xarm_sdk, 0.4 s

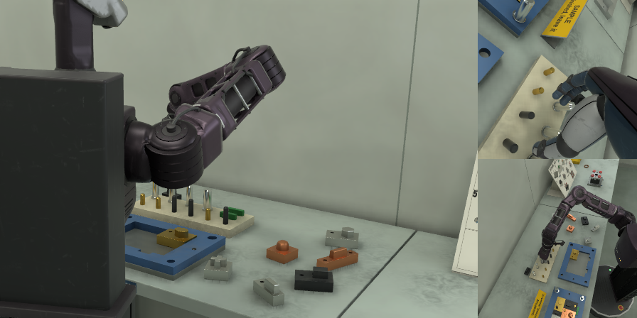R 536 -60 947, -3 -30 -95, 51 81 -27, 57, tips 12 4 104, 20 74 105, 6 74 105, -9 33 55, -18 33 50. Base. Camera -949 -392 1371, 96 11 -25, 13 -99 3
arm.set_servo_cartesian([536.2, -59.7, 947.1, -164.0, 7.2, 149.7])
arm.set_gripper_position(597)
arm.move_thumb(12.2, 4.4, 104.4)
arm.move_index(19.7, 73.6, 105.2)
arm.move_middle(5.5, 73.7, 105.1)
arm.move_ring(-8.8, 33.5, 55.1)
arm.move_little(-18.2, 33.3, 49.8)
base.move(0.0, 0.0, 0.0)

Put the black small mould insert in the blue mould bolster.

arm.set_servo_cartesian([591.9, -43.7, 941.8, -168.6, 5.7, 117.9])
arm.set_gripper_position(598)
arm.move_thumb(12.2, 4.3, 104.4)
arm.move_index(19.7, 73.0, 105.1)
arm.move_middle(4.8, 73.1, 105.2)
arm.move_little(-18.0, 33.3, 50.0)
base.move(0.0, 0.1, 0.0)
